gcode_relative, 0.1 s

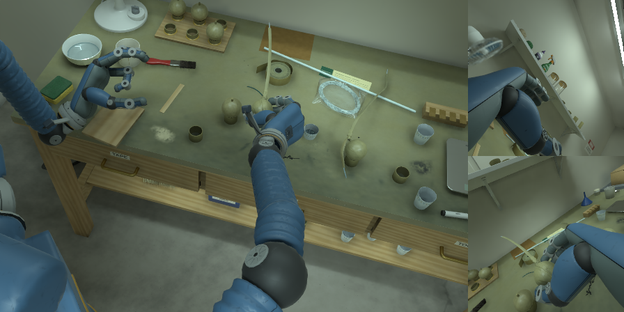R 801 431 171, 6 81 -58, 100 -7 0, 59, tips 26 30 198, 41 115 200, 11 116 200, -18 68 90. L 503 653 239, 82 -53 19, -40 -79 -47, 108, tips 26 -6 198, 41 -140 200, 11 -140 200, -18 -64 107. Camera 180 -322 1246, 34 48 -80, 86 -50 7

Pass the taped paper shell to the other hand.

T1 G91 G1 X-5.2 Y1.1 Z4.9 A0.7 B1.9 C0.2 S44.8
T2 G91 G1 X4.2 Y-1.9 Z1.9 A1.2 B-1.3 C-1.1 S103.4
T2 M100 (thumb) -0.1 -1.1 -1.2
T2 M100 (index) 0.2 -2.9 0.0
T2 M100 (middle) 0.2 -3.7 0.0
T2 M100 (ring) 0.0 0.0 1.0
